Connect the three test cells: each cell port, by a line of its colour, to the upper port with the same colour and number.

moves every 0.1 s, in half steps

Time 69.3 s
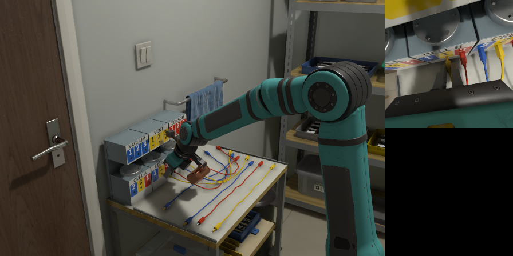C523 R475687565455584530556500583012

R496498502502500502500
hold
hold
hold
R488498507
R481498513
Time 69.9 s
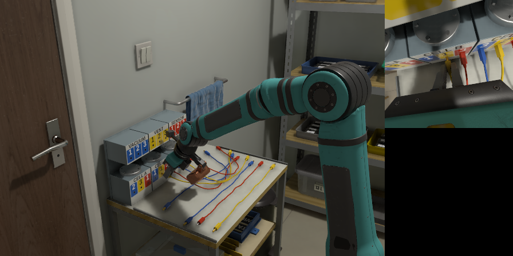C523 R475687565455584530556500583012

R475498517
R475498517
R477498515
hold
hold
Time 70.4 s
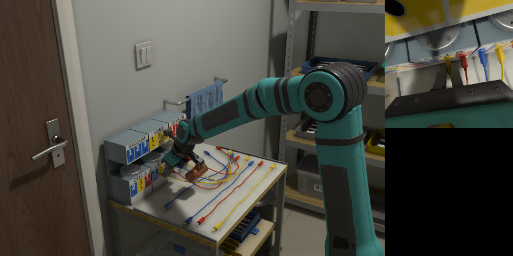C523 R474686566457586529556500583012

hold
hold
hold
hold
hold
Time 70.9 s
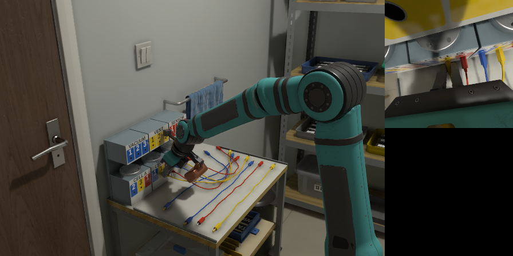C523 R473686567457585529556500583012

hold
hold
R492498504
R500498500
R504498496
R506498494
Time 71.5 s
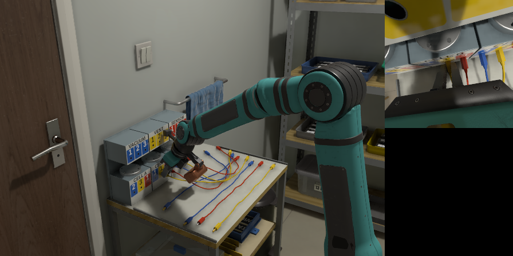C523 R473687567456584530556500583012

R506498494
R506498494
hold
hold
R506494494500500500510
R508488492500498500508
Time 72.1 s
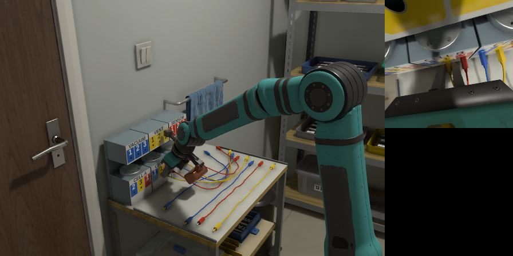C523 R473687566455584531556500583022

R508482494
R508480494500494500500
R513480489498482500500
R521480481498468500500
R525480475500458500500
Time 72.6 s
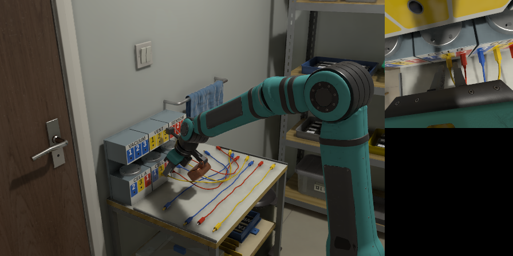C523 R476683565453584526549500587020

R529482471500452500500
R528484469500452500500
R526488467500450500500
R520490467500450500500
R516492465500450500500
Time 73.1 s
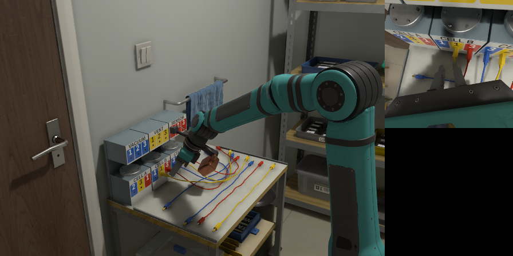C523 R481681559447584509517500599020

R508496462500450500500
R504498460500450498500
R498502458500450498500
R494504458500450498500
R490506457500450500500
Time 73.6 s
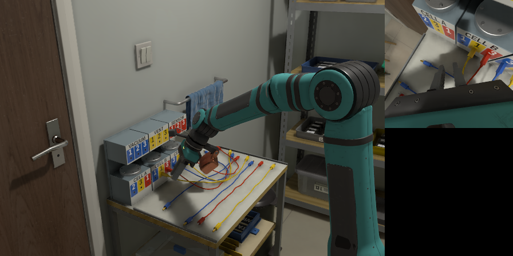C523 R481681551448585491482500598020

R490506457500448500500
R490506455500448500500
R490504455500450500500
R490506455500450500500
R490508457500450500500
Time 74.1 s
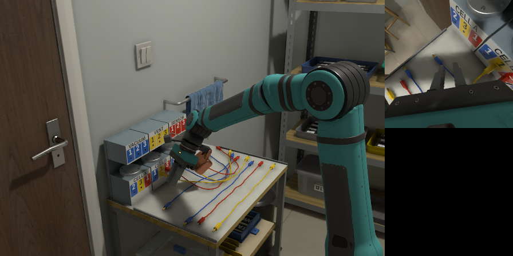C523 R479683542455585473448499586020

R490508457500450500500
R490506457500450500500
R492508458500450498500
R494516462500450498500
R498530470500454500500
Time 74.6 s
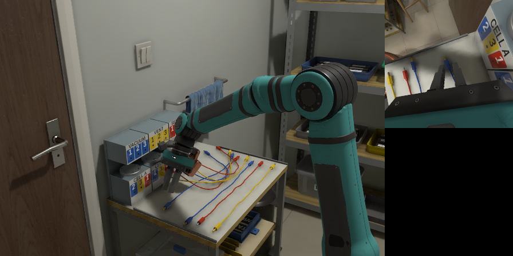C523 R477685534468585459422500562020

R499542480500460500500
R501540488500474500500
R502528494
R502514498
R502506498500498500500
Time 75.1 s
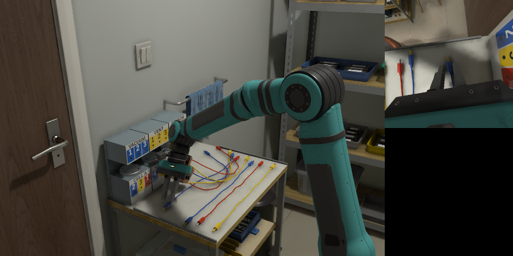C523 R477692531476585454412500547020

hold
hold
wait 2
R500502500
R500506500
R500510500
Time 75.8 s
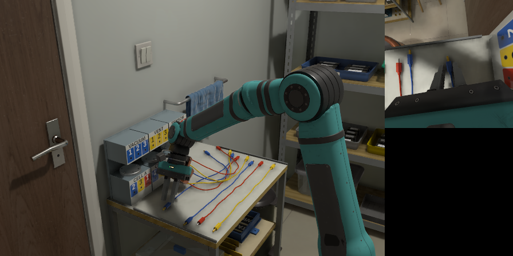C523 R477693531476585454411500546020

R502510498
R502510498
R502510498
R502512498
R500512498
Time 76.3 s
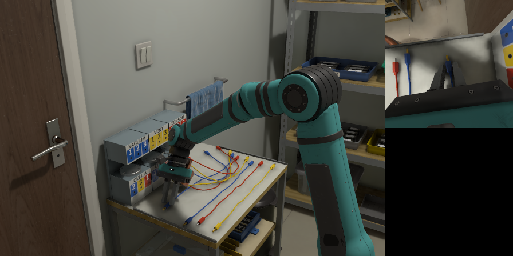C523 R477695531476586454411500546020

hold
hold
hold
hold
R502500496498500500480
hold
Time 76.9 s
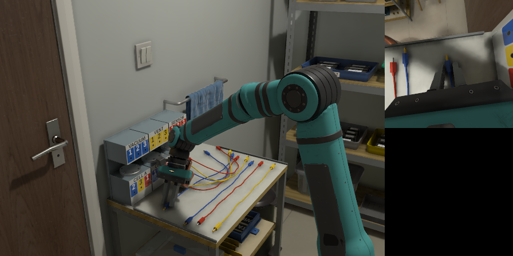C523 R477697531476586455412500547014

hold
hold
R500492498498508500500
R498480500498522502500
R498470502498536502500
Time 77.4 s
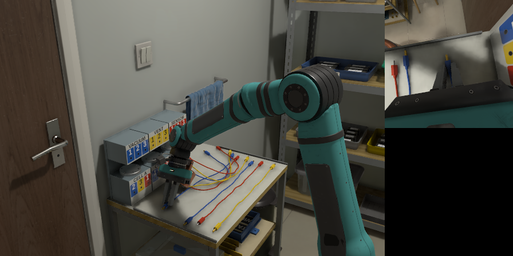C523 R477696531474586455414500550012

R498464504500546502500
R498464506500550500500
R500466508500550500500
R501472510500548500500
R503476514500548502500
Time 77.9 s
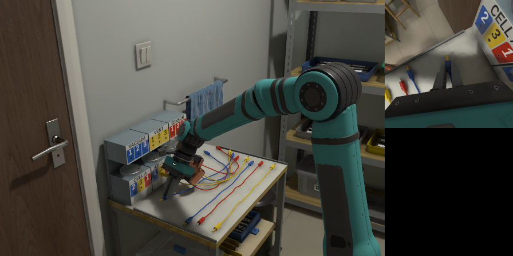C523 R476689533459585467438500578012

R507482516500548502500
R509486518500550502500
R511488523500550500500
R511490523500550500500
R513490525500548500500
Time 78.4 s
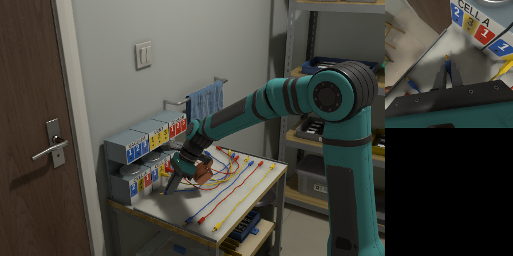C523 R478687537450585483468500595012

R513490525500548500500
R515492525500550500500
R515492525502550500500
R515492525502550502500
R515492525502548502500
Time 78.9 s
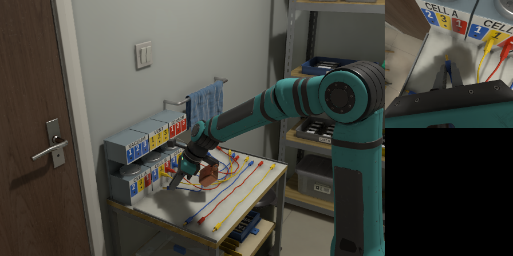C523 R480686542447585500499500600012

R513492525500548502500
R509494526500548500500
R503496528500550500500
R496498530500550500500
R484500531500550500500
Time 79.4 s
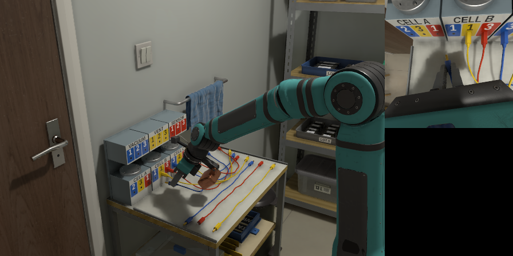C523 R482685548450585518534500594012

R472504533500548500500
R468506530502540502500
R475504521502526502500
R485500511
R494498506500504500500
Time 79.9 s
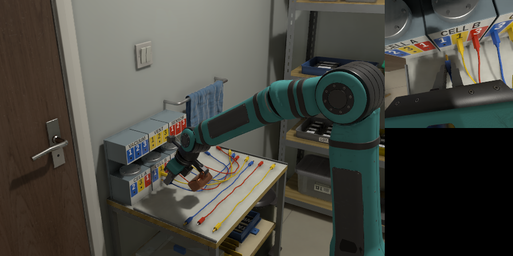C523 R476686553455584530556500583012

hold
hold
hold
hold
R490498505
R481498513
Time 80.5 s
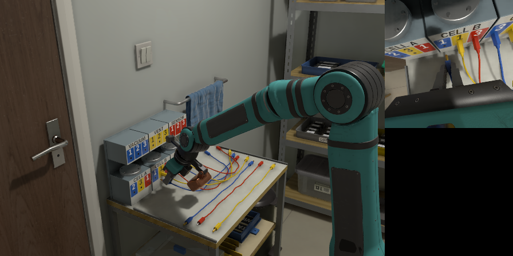C523 R475687554455584530556500583012

R475498517
R475496517
R481496513
R486496509
R488498507
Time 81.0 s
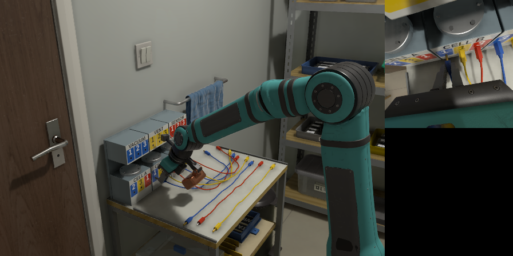C523 R471687557456584530556500583012

R490496507
hold
R496498502
hold
hold
R490498507
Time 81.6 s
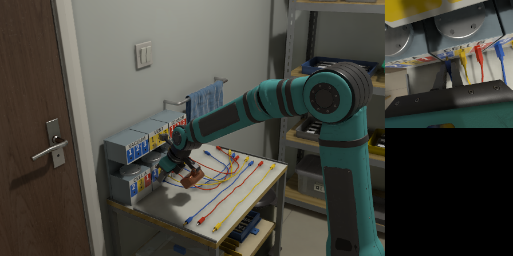C523 R470687558456585530556500583012

R481498513
R475498517
R475498517
R477498515
hold
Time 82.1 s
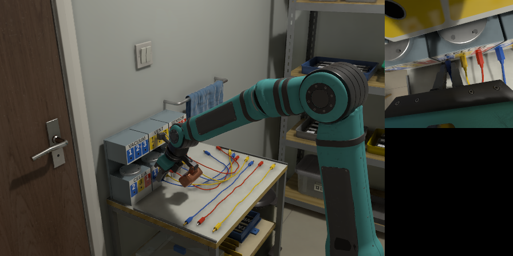C523 R469686559458586528556500583012

hold
hold
hold
hold
hold
hold
